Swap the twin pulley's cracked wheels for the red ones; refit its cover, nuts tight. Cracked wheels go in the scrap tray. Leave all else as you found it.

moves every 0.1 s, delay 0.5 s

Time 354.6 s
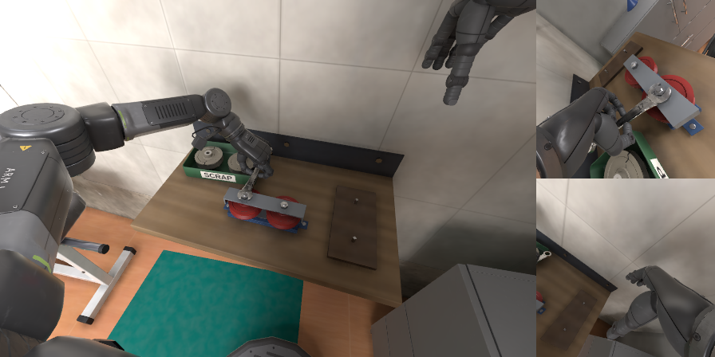C547 R567539335500600500523500597096t515488623i521606624m504606625r487607622l472604602e615525270 L495621364503600504408501540006t518468607i518441608m506455563r490457556l478458551e415558322 E514546

L510500490500511500500
L509500490500509500500
L507500492500506500500t500492495
hold
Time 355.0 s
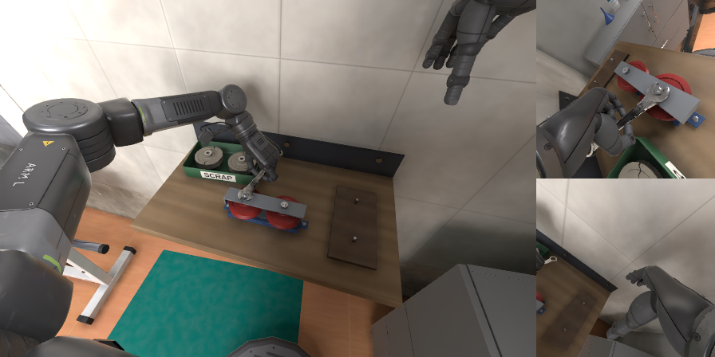C547 R567539335500600500523500597096t515488623i521606624m504606625r487607622l472604602e615524270 L499621362499600506419496559006t518470608i518442607m506455563r490457556l478458551e423557324 E514546

hold
L503500496498495498500
L499500498496489496500
L496500501496486495500
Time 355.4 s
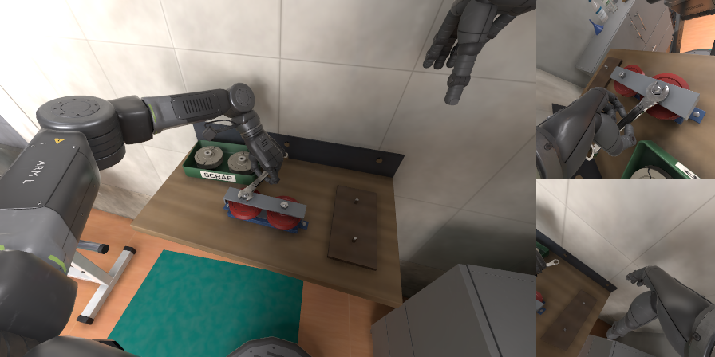C547 R567539335500600500523500597096t515488623i521606624m504606625r487607622l472604602e615524269 L501621360500600507427495568007t519471609i519443606m506455563r490457556l478458551e427557325 E514546

L494500502496486495500
L495501503498491497500t500493496i501504498
L497501503i501505498
L499500503
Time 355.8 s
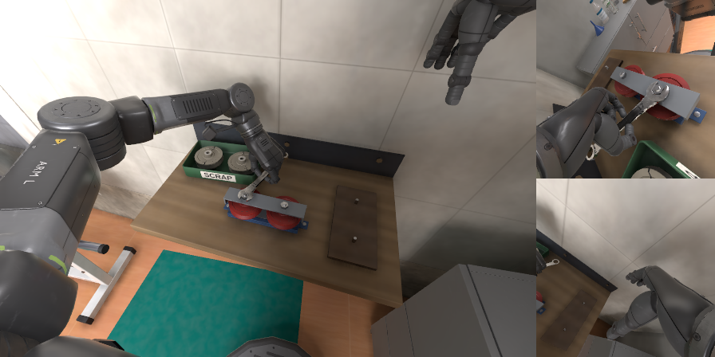C547 R567539335500600500523500597096t515488623i521606624m504606625r487607622l472604602e615524269 L500621361501600505425498566007t519471609i519443606m506455563r490457556l478458551e427558325 E514546

L500500503500499500500
L500500503
L499500503
hold
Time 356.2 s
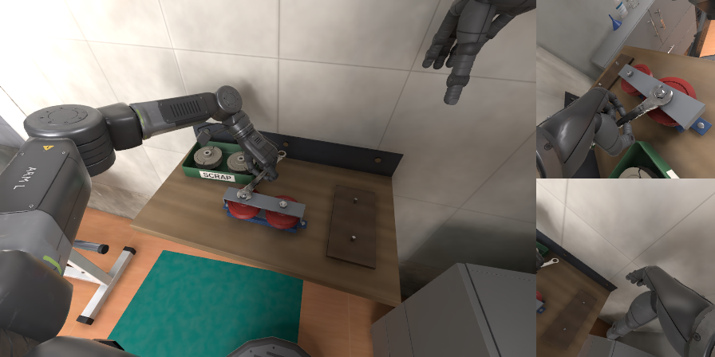C547 R567539335500600500523500597096t515488623i521606624m504606625r487607622l472604602e614524270 L499621362506600501416504555006t517469607i518441607m506455563r490457556l478458551e422560324 E514546

L499500500t502495498i501506497
hold
hold
hold
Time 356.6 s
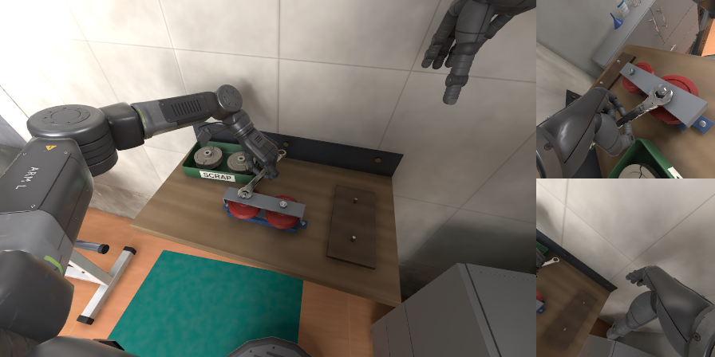C547 R567539336500600500523500597096t515488623i521606624m504606625r487607622l472604602e614524271 L499621363506600501416504554006t517469607i519441607m506455563r490457556l478458551e422560325 E514546

L500499505
L502497510
L503493512e522493506
L503489511e522490506
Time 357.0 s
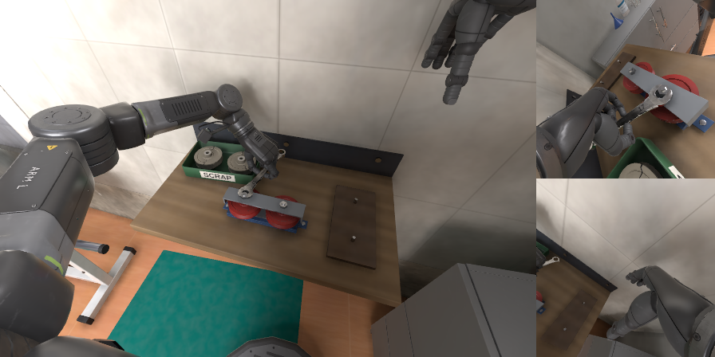C547 R567539336500600500523500597096t515488623i521606624m504606625r487607622l472604602e614524271 L499621364506600501416504554006t518469608i519441607m506455563r490457556l478458551e423560325 E514546

L499484507t501495497i501507496
L494483501
L480488495500499501500
L466494492499497502500
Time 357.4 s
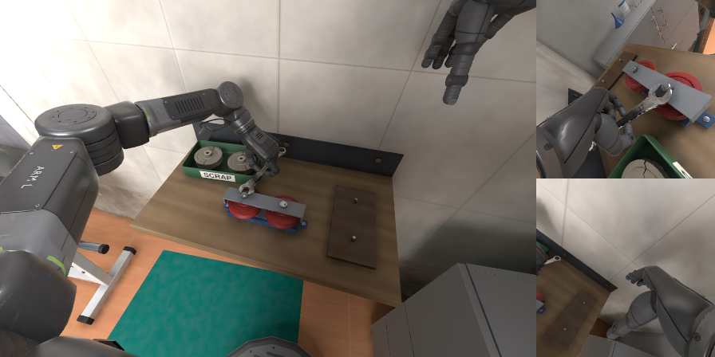C547 R567539336500600500523500597096t515488623i521606624m504606625r487607622l472604602e614524271 L500620366506600501416504554006t518469608i519441607m506455563r490457556l478458551e425560325 E514546

L453498490498496502500e470491490
L448500487498497502500e466493487
L445500486498497502500e465492484
L446502486499497501500e465496482
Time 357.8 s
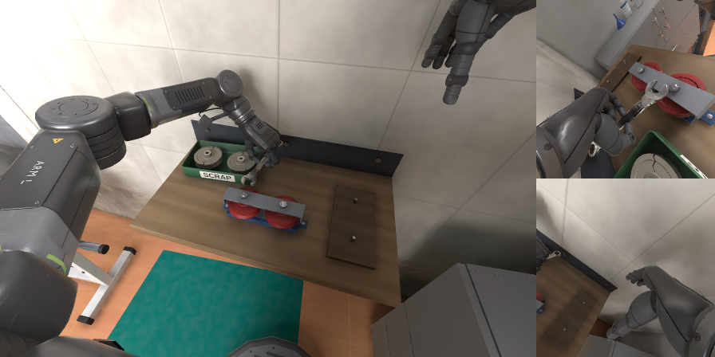C547 R567539335500600500523500597096t515488623i521606624m504606625r487607622l472604602e614524270 L499614368506600501416504554006t519469608i518441607m506455563r490457556l478458551e426557326 E514546

L447500487500496500500e467496481
L447504487500496500500e468499479
L455505489503497499500e472497479
L467510491507498497500
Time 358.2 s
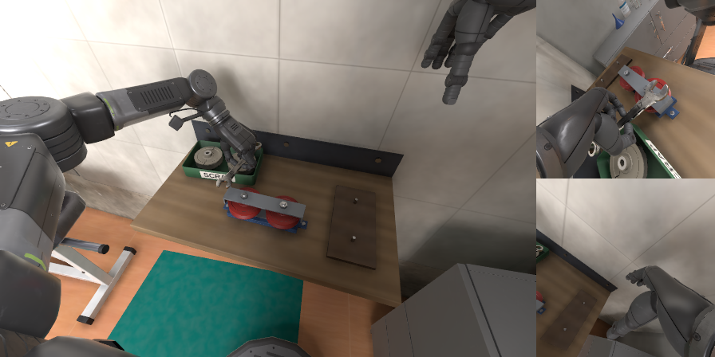C547 R567539335500600500523500597096t515488623i521606624m504606625r487607622l472604602e614524271 L481613364503600500413503550006t519469608i518441607m506455563r490457556l478458551e413555321 E514546

L482515494513499495500
L493519496516500494500
L498517497515500494500
L498513498512500495500
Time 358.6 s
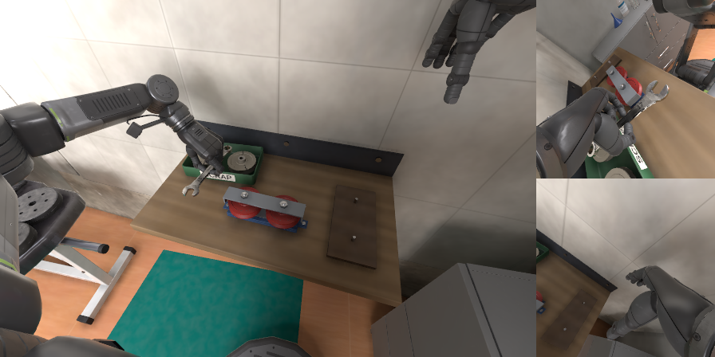C547 R567538335500600500523500597096t515488623i521606624m504606625r487607622l472604602e614524271 L461613358503600500411502545006t519469608i518441607m506455563r490457556l478458551e397554311 E514546

L498508499507500497500
hold
hold
hold
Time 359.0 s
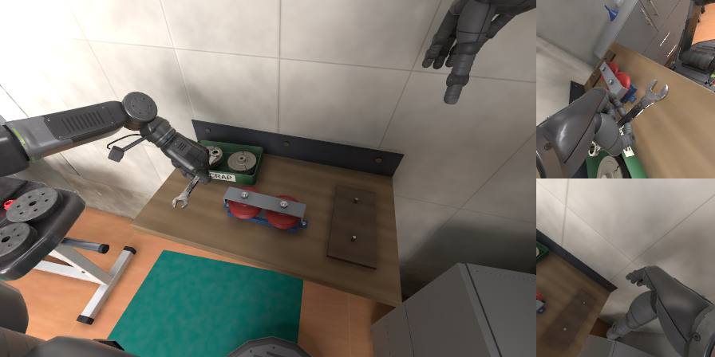C547 R567539336500600500523500597096t515488623i521606624m504606625r487607622l472604602e614524271 L455619357509598517410500545006t519469608i518441607m506455563r490457556l478458551e387556302 E514546

hold
hold
L499505500500502500500
L499509500501504499500
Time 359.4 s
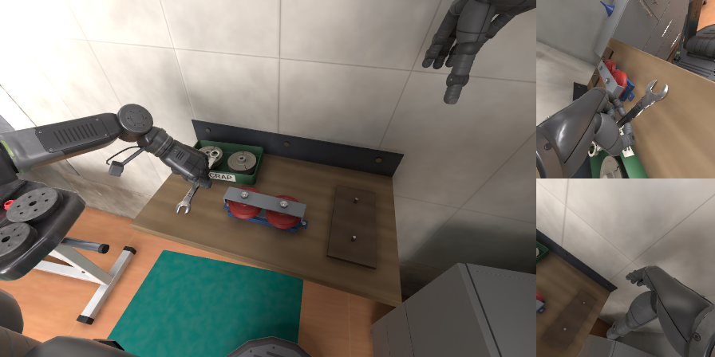C547 R567539336500600500523500597096t515488623i521606624m504606625r487607622l472604602e614524271 L455621357512596526410499544006t519469608i518441607m506455563r490457556l478458551e384558298 E514546

L499513501501505499500
L499513501500506500500
L499513501500505500500
L499512500500504500500
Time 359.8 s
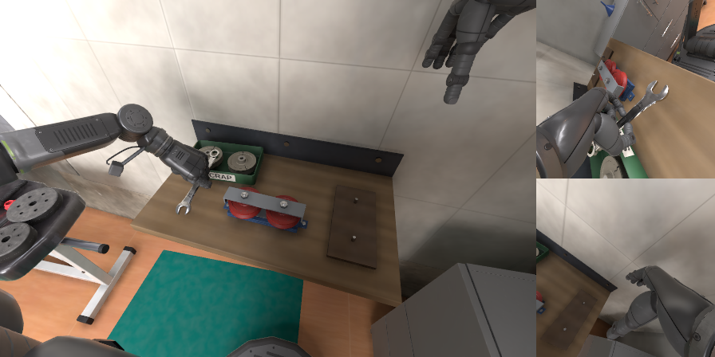C547 R567539336500600500523500597096t515488623i521606624m504606625r487607622l472604602e614524271 L455621357512596526410499545006t519469608i518441607m506455563r490457556l478458551e384558298 E514546

L498511500
L498509500
L499506500
L499503500
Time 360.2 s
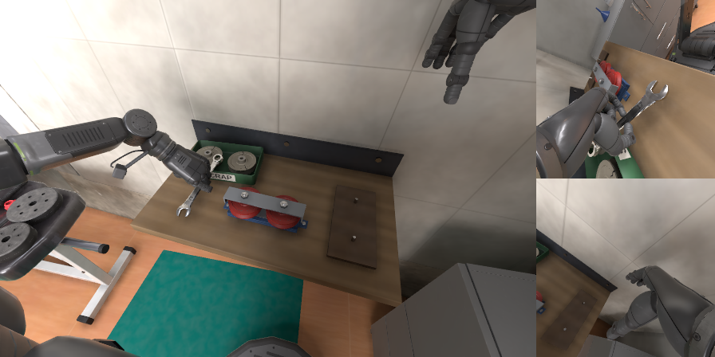C547 R567539336500600500523500597096t515488623i521606624m504606625r487607622l472604602e614524271 L456626357514596525414499551006t519469608i518441607m506455563r490457556l478458551e385559300 E514546

hold
hold
hold
hold
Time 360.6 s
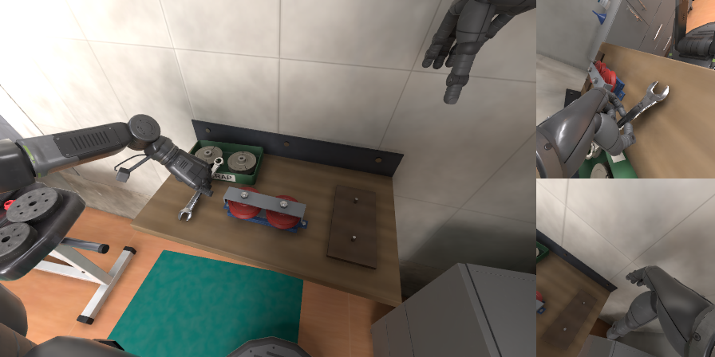C547 R567539336500600500523500597096t515488623i521606624m504606625r487607622l472604602e614524271 L455630357515596525415499553006t519469608i518441607m506455563r490457556l478458551e386561301 E514546

L498502500
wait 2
Lt500498499i501503498
Lt501500500i500501500
Lt500501500i500499500
Lt500502500i500499500
Lt500503500i500498500
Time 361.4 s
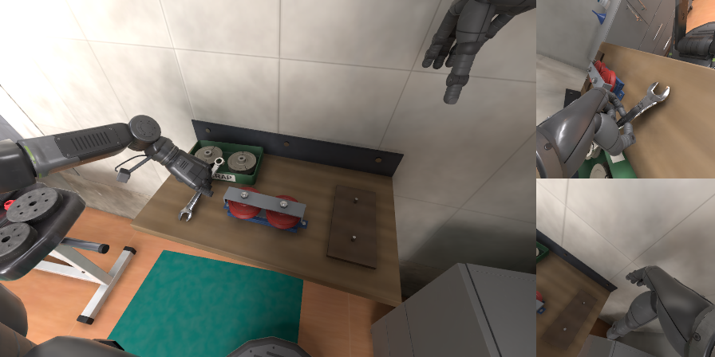C547 R567539336500600500523500597096t515488623i521606624m504606625r487607622l472604602e614524271 L456630357515596525415499553006t519469607i518441606m506455563r490457556l478458551e386561301 E514546

Lt500503500i500498500
Lt500504500i499496500
Lt499502499m500501503r500501502l500501501
Lt498500499i499497500m500501507r501504504l501502505
Li500498501m500502507r500501505l500501504
